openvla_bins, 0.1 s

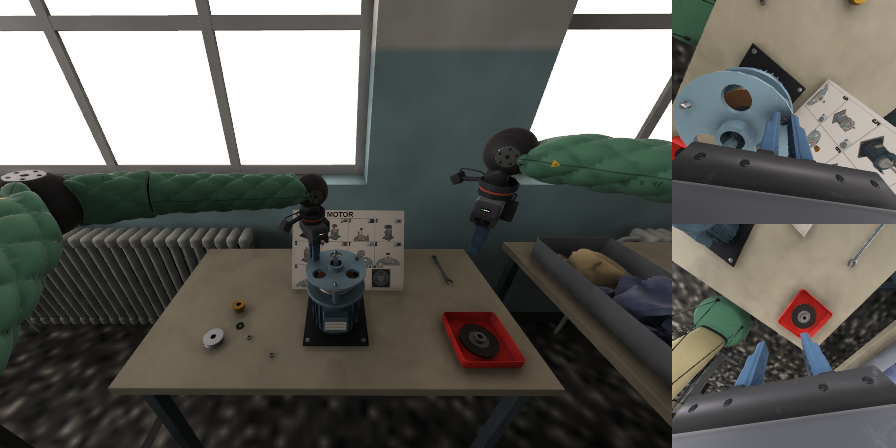R 327 43 583, 0 86 51, 64 -39 66, 46. L -64 93 759, 0 86 51, -44 -46 77, 12. Base. Head 0 30. Camera 706, 0 -86 -51

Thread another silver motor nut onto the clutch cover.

128 128 128 128 128 128 107 128 128 128 128 164 150 0 128 128 128 128 128
